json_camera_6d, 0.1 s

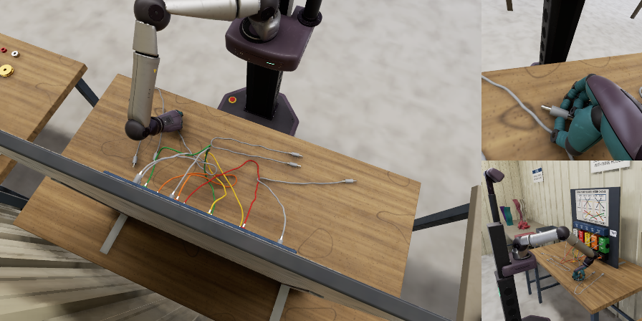R -279 -161 1140, -18 2 98, 89 -43 17, 4, tips 18 32 107, 18 59 109, 6 43 74, -10 40 66, -21 39 60. Base. Camera 998, 0 -37 -93
{"arm": {"position": [-0.279, -0.161, 1.140], "rotation": [-0.427, -0.902, -0.061, 0.886, -0.430, 0.171], "gripper": 0.004, "thumb": [0.018, 0.032, 0.107], "index": [0.018, 0.059, 0.109], "middle": [0.006, 0.043, 0.074], "ring": [-0.010, 0.040, 0.066], "little": [-0.021, 0.039, 0.060]}, "base": [0.000, 0.000, 0.000]}

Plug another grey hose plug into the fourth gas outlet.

{"arm": {"position": [-0.279, -0.161, 1.141], "rotation": [-0.427, -0.902, -0.061, 0.886, -0.431, 0.170], "gripper": 0.001, "thumb": [0.019, 0.040, 0.103], "index": [0.020, 0.051, 0.105], "middle": [0.006, 0.043, 0.071], "ring": [-0.010, 0.040, 0.063], "little": [-0.020, 0.039, 0.057]}, "base": [0.000, 0.000, 0.000]}
